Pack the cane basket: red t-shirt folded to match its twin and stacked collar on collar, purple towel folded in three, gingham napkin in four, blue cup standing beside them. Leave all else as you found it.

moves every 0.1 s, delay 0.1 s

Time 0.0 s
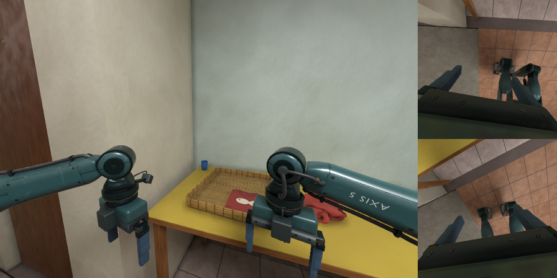C509 R535576316500600500588500452110e591538269 L448575324500600500588500452110e381538294 E529509

hold
E490505
E466517
E432533
E401548
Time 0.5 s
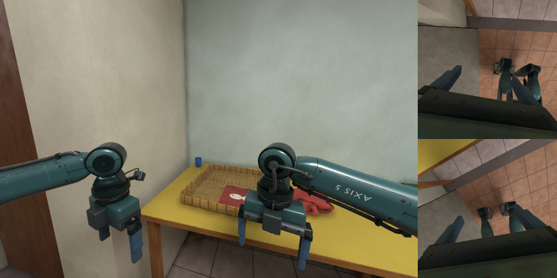C512 R525574320500600500593500462110e585536279 L437574318500600500593500463110e374536280 E522512

E381557
E377559
E392552
E423537
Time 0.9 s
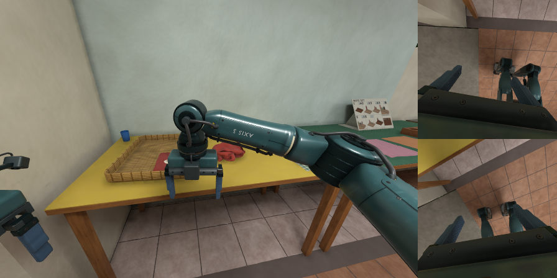C526 R477569322500600500599500511110e549531316 L401568279500600500599500512110e364531216 E493526

hold
hold
hold
hold
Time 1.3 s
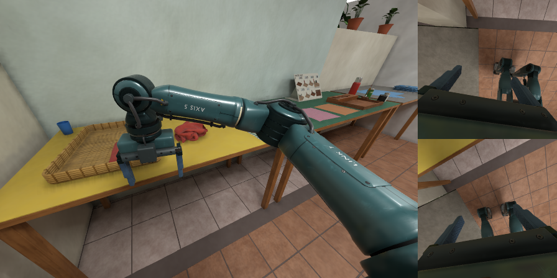C530 R463567319500600500597500526110e536529323 L394567265500600500597500526110e367529197 E485530

hold
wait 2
R521500498e522490502
R543500497e545490504
R554499496e554495503
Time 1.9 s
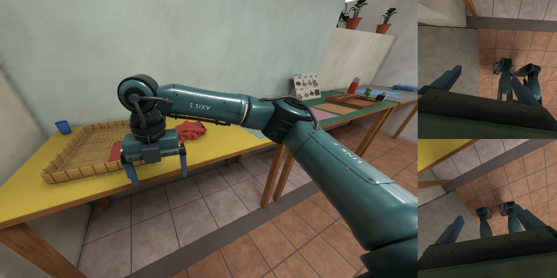C530 R469567318500600500597500526110e539528324 L394567264500600500596500526110e367529197 E485530

R553500496e554493498
R552500495e554493494
R553500495e553498491
R553500496
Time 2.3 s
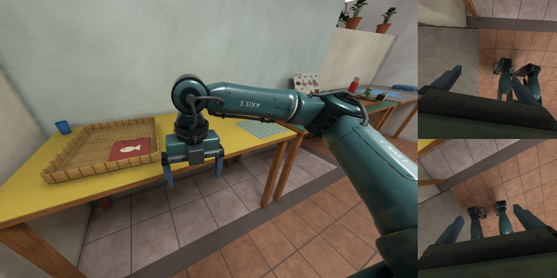C530 R491567317500600500597500526110e562525323 L394567264500600500596500526110e367529197 E485530

R552500496
R552500496
R552500496
R553500496
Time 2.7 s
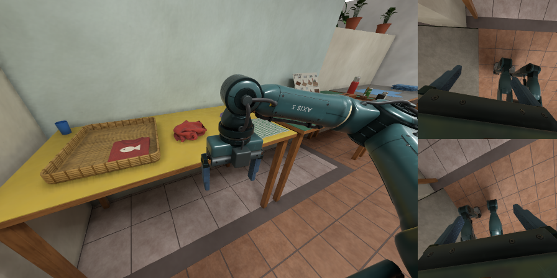C530 R516567315500600500597500526110e590528314 L394567264500600500596500526110e367529197 E485530

R553500496
R552500496e546508463
R552500496
R552499496
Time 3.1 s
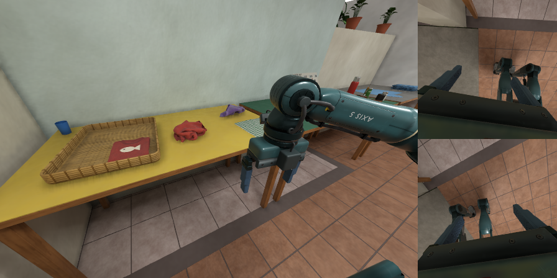C530 R539567313500600500597500526110e610533299 L394567264500600500596500526110e367529197 E485530

R552500496
R552500496
R548500496
R530500497
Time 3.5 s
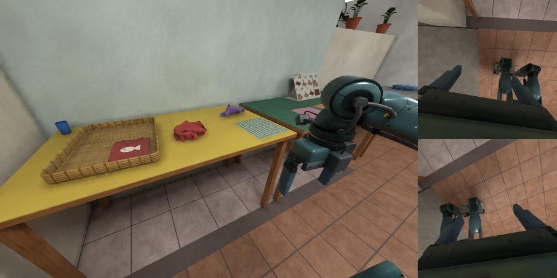C530 R558567311500600500597500526110e620537283 L394567264500600500596500526110e367529197 E485530

R510500499
hold
hold
hold
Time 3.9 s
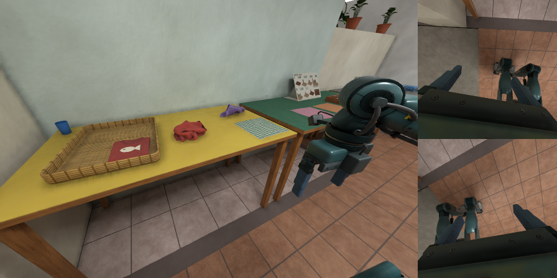C530 R563567311500600500597500526110e624539276 L394567264500600500596500526110e367529197 E485530

R500497501e500497499 L500497500e500496500
R500492500e500492499 L500492500e500491500
R500487500e500486499 L500487500e500486500
R500482500e500481499 L500482500e500481500
R500477500e500478499 L500477500e500479501
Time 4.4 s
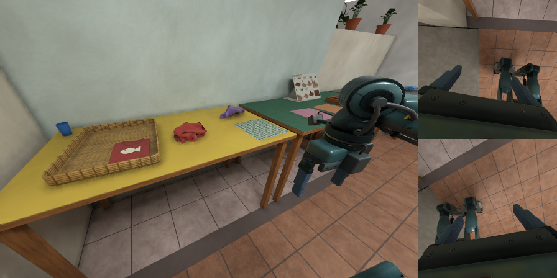C530 R563567311500600500597500526110e624537276 L394567264500600500596500526110e367528197 E485530

R500473500e500478501 L500473500e499480503
R500474500e499478502 L500474500e499481503
R500478500e500479500 L500477501e500480501
R500481500e500481499 L500481500e500480500
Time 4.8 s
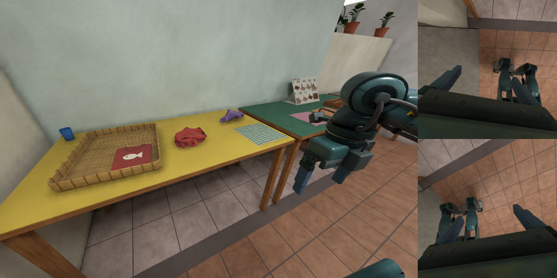C530 R563565311500600500597500526110e623537276 L394565264500600500596500526110e367529198 E485530

R500482500e500482499 L500482500e500481500
R500482500e500482499 L500482500e500482500
R500482500e500482500 L500482500e500482500
R500482500e500483500 L500482500e500483500
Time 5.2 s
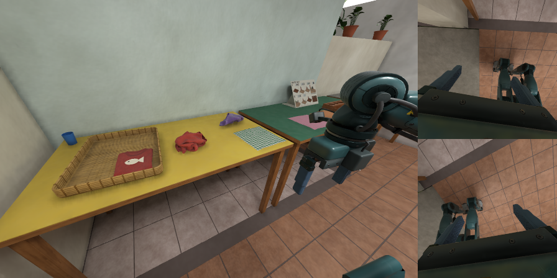C530 R563565311500600500597500526110e623537276 L394565264500600500596500526110e367529198 E485530

R500483500e500484500 L500484500e500483500
R499483500e500483500 L500483500e500484500
R499484500e500484499 L500484500e499483501
R500482500e500482499 L500482500e500482500
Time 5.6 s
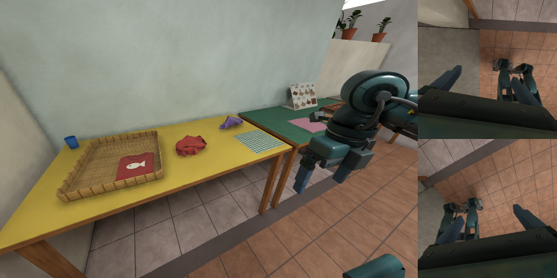C530 R563565311500600500597500526110e623537276 L394564264500600500596500526110e367529198 E485530

R501483500e501482499 L500482500e500481500
R500481500e500482499 L500482500e500481500
R500482500e500482499 L500482500e500482500
R500482500e500482499 L500482500e500482500
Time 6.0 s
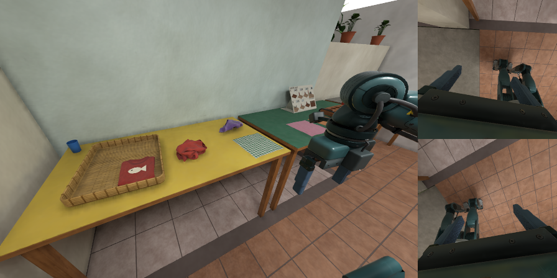C530 R563565311500600500597500526110e623538276 L394565264500600500596500526110e367530198 E485530

R500482500e500483499 L500482500e500482500
R500483500e500483500 L500483500e500483500
R500484500e500483500 L500483500e500483500
R500485500e501484499 L500485500e500482499
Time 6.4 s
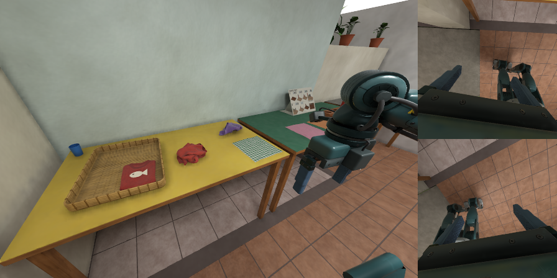C530 R563565311500600500597500526110e623538276 L394565264500600500596500526110e367529198 E485530

R500488500e501484497 L500489500e501480498
R500494500e501489497 L500494500e501486498
hold
hold
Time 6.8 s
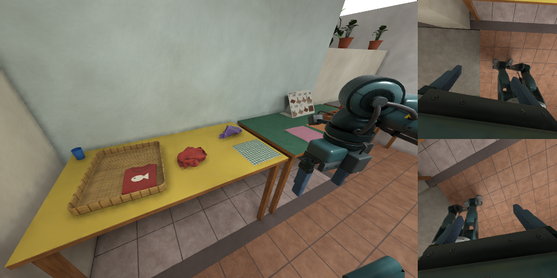C530 R563567311500600500597500526110e624539275 L394567264500600500596500526110e367529197 E485530

hold
L500499500
hold
E500508
E500525
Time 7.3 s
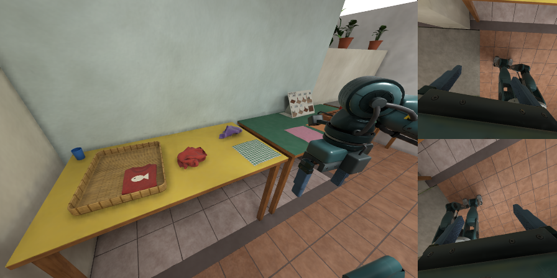C530 R563567311500600500597500526110e624538276 L394567264500600500596500526110e367529197 E485530

E500541
E500541
hold
hold
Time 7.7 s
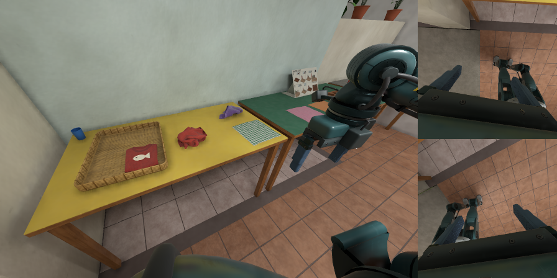C539 R563564312500600500597500526110e624535277 L394563266500600500596500526110e367526198 E485539

hold
hold
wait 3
B501499500
B504497501
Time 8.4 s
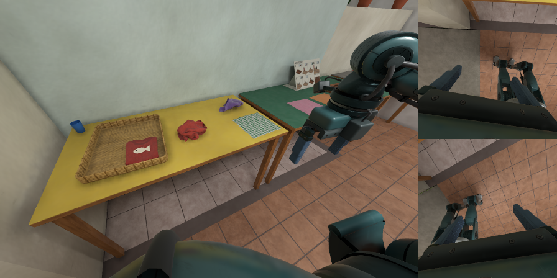C540 R563563313500600500597500526110e624535278 L394563266500600500596500526110e367526199 E485540

B509493503
R500500501 B514488504
B519484505
B524481506
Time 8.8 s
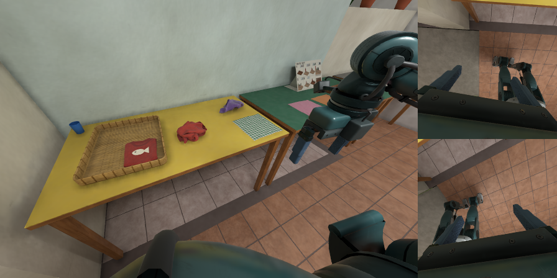C540 R563563313500600500597500526110e624535278 L394563266500600500596500526110e367526199 E485540

B528478508
B532474509
B535471510
B538468510
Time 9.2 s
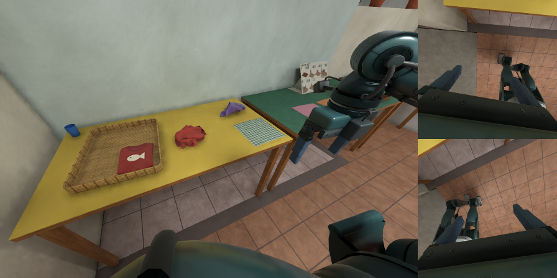C540 R563563313500600500597500526110e624535278 L394563266500600500596500526110e367526199 E485540

B541466511
B544465512
B546464513
B547463513
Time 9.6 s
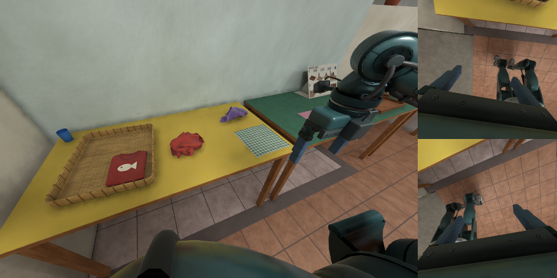C540 R563563313500600500597500526110e624535278 L394563266500600500596500526110e367526198 E485540

B548462513
B547462512
B546462512
B546463512
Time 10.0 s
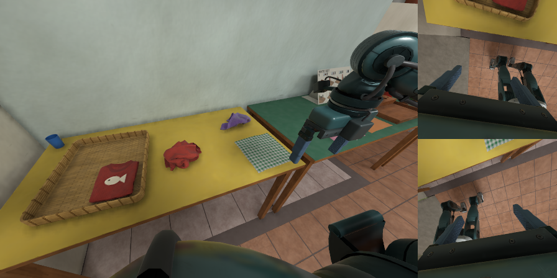C540 R563563313500600500597500526110e624535277 L394563266500600500596500526110e367526198 E485540

B545464513
B542466512
B539468511
B537470510
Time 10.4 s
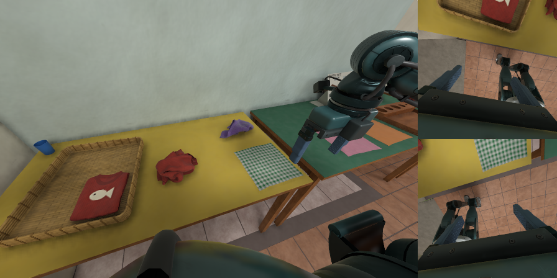C540 R563563313500600500597500526110e623535274 L394563266500600500596500526110e366525196 E485540

B534473509
B530476508
B525479507
B520483506
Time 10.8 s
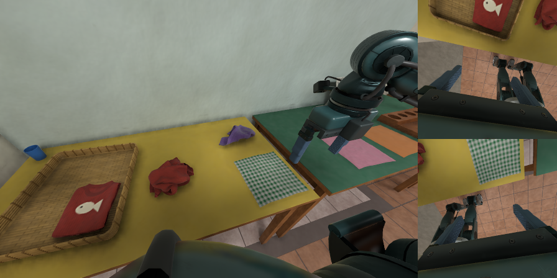C540 R563563313500600500597500526110e624535277 L394563266500600500596500526110e367526198 E485540

B516487504
B511491503
B506495502
hold
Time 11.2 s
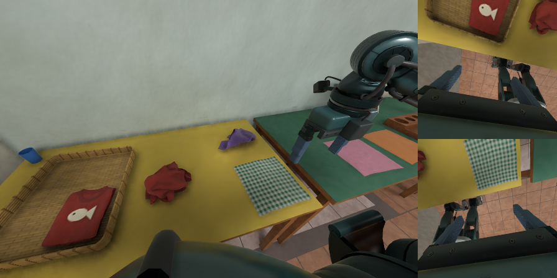C540 R563563313500600499597500526110e623535277 L394563266500600500596500526110e367525198 E485540

hold
hold
hold
hold
E507506
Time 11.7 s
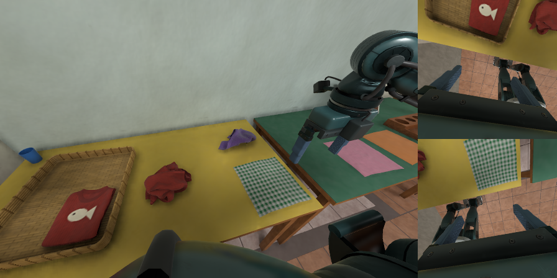C540 R563563313500600500597500526110e624535277 L394563266500600500596500526110e367526198 E485540

E527521
E550540
E561549
E550540
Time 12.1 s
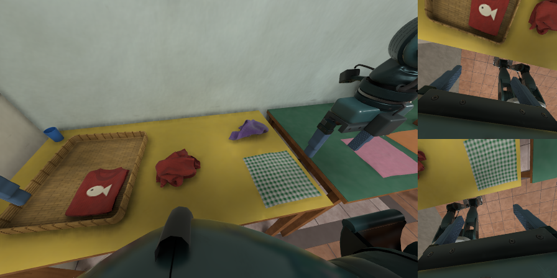C547 R575561303500600500599500510110e630532259 L401561284500600500599500511110e364523221 E494547

hold
hold
hold
hold
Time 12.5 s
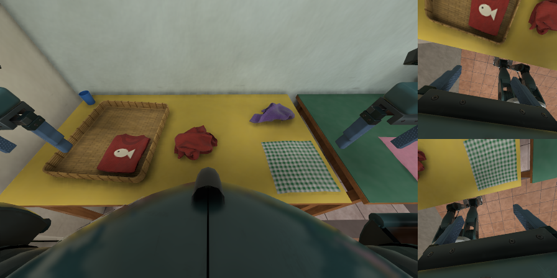C552 R582559296500600500600500500110e632531246 L407559294500600500600500501110e363522236 E500552

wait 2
R484508511500500500497
R468517523
R461521528500500500494
R461520528500500500494
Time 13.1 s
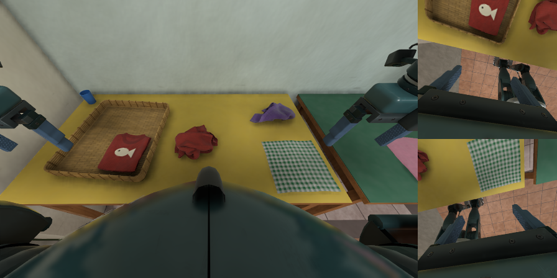C552 R574564302501600499600499500104e629529259 L407559294500600500600500501110e363522236 E500552

R461520527
R461520527501500501497
R461520528e476499543
R461520528500500500497e474499542
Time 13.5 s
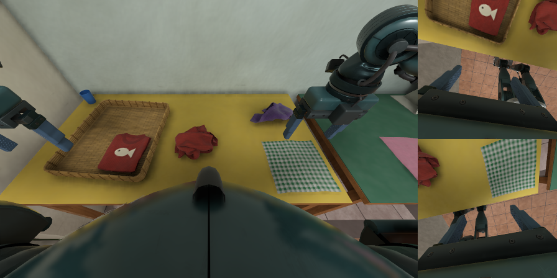C552 R557573313500600499600500500098e620528279 L407559294500600500600500501110e363522236 E500552

R461520528e470500541
R461520527501500500497
R461520528
R461520528501500501497
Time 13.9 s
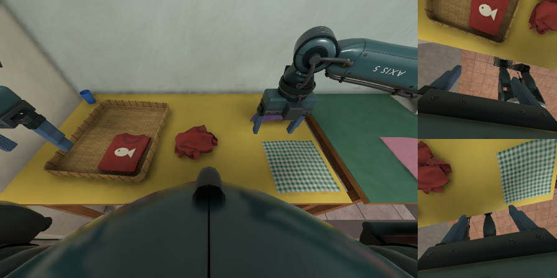C552 R541581325501600499600499500092e606529296 L407559294500600500600500501110e363522236 E500552

R461520528
R462520527500500501497
R462520528
R462520528501500500497
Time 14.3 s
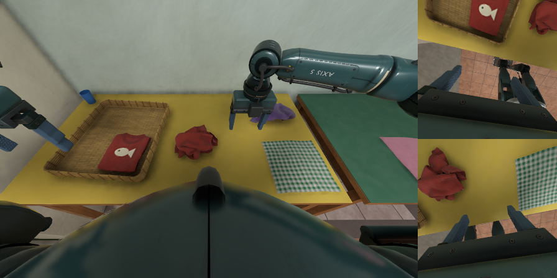C552 R524590336500600499600500500086e590534307 L407559294500600500600500501110e363522236 E500552

R461520528
R461520527501500500497
R462520528
R462520528500500501497
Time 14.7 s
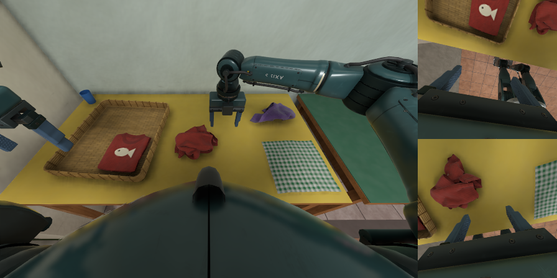C552 R507599348501600500600499500080e571538314 L407559294500600500600500501110e363522236 E500552

R462519528
R464518526501500500500
R477511516
R492504506
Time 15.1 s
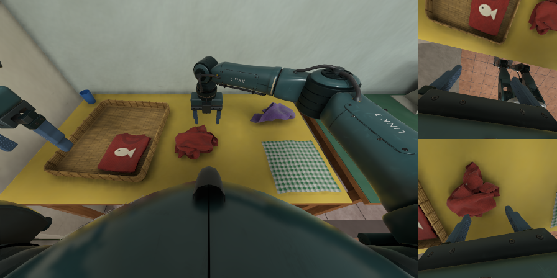C552 R492607359501600499600499500077e552543315 L407559294500600500600500501110e363522236 E500552

hold
hold
R500507507506500501497
R499515513513500500493
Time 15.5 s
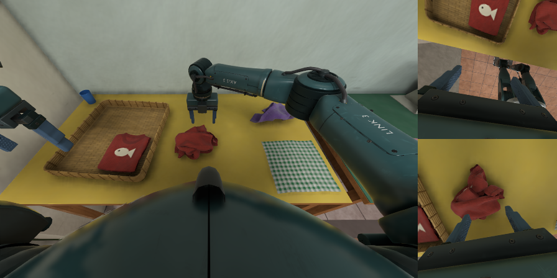C552 R491607359500600500600500500077e551543315 L407559294500600500600500501110e363522236 E500552

R500519515515500500500
R499518515515500500497
R499518515515500500500
R498518515515500501497
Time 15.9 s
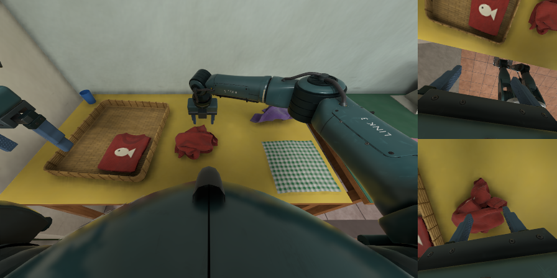C552 R491615366500597522600500500067e553546315 L407559294500600500600500501110e363522236 E500552

R499518515516500501500
R499517515516500500496
R499517515515500500500
R499515514514500500500
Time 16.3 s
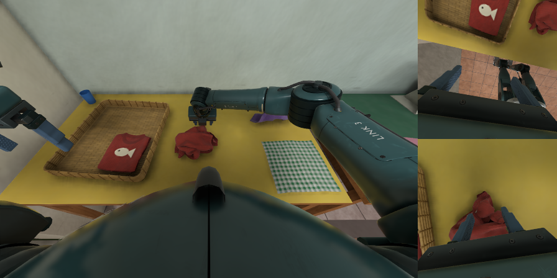C552 R491622372500591542600500500060e554548315 L407559294500600500600500501110e363522236 E500552

R499509508509500500500
hold
R500500500
hold
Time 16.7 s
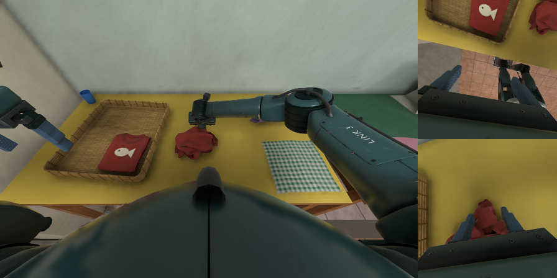C552 R490626375500585553600500500060e552551314 L407559294500600500600500501110e363522236 E500552

hold
hold
R500503515497500500497
R499506531494500500500
R498515531494500500500
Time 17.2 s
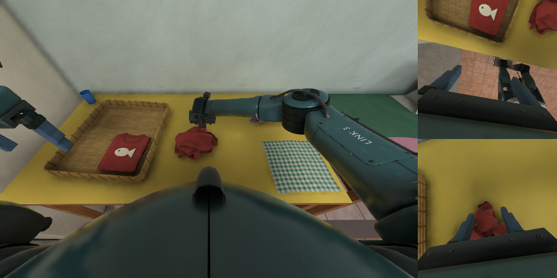C552 R490627382500587550600500500057e547553313 L407559294500600500600500501110e363522236 E500552

R499531515496500500500
R499534503
R500520500
R500505500501500500500
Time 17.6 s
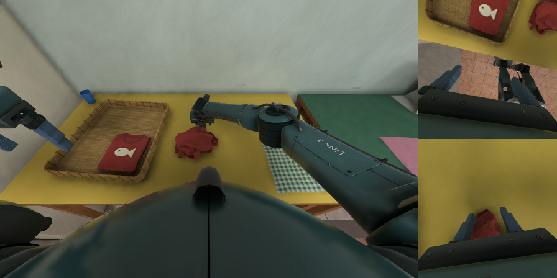C552 R490638386500589546600500500057e538559310 L407559294500600500600500501110e363522236 E500552

hold
hold
R500501500
R500503500
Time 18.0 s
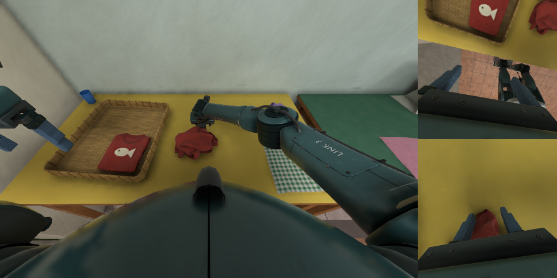C552 R490638386500588547600500500057e537560309 L407559294500600500600500501110e363522236 E500552

R500506500
R499506500
R499506500
R500506500
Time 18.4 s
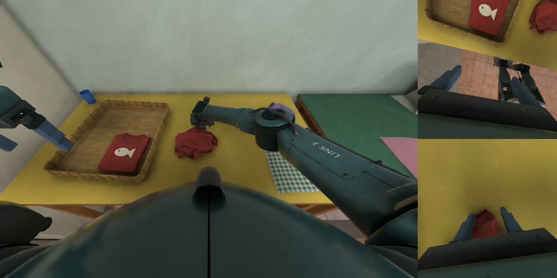C552 R490640386500588547600500500057e536561309 L407559294500600500600500501110e363522236 E500552

R500506500
R500506500
R500506500
R500506500
